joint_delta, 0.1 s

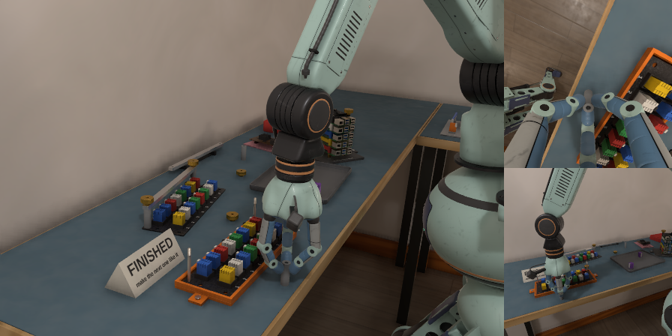R joints -58 37 110 -14 29 75, 226 404 39, 0 1 -100, 100 -9 0, 9, tips 0 -13 147, 12 7 147, -10 6 147. Torso joints 275. Base. Camera -42 1105 465, 41 -85 -34, -89 -45 5

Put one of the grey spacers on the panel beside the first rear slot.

R499491501503508497491t500505498i494496496m506496496
